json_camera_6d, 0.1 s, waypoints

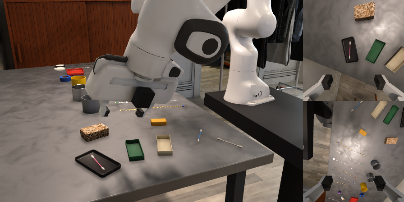R 31 -236 865, 0 95 31, -80 19 -57, 80. L -61 22 615, -38 82 42, 78 5 62, 80. Camera 367, -1 -94 -34
{"right": {"position": [0.031, -0.236, 0.865], "rotation": [0.606, 0.245, -0.757, -0.796, 0.192, -0.574], "gripper": 0.080}, "left": {"position": [-0.061, 0.022, 0.615], "rotation": [-0.488, -0.564, 0.666, 0.784, 0.052, 0.619], "gripper": 0.080}}

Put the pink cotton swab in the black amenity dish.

{"done": true}
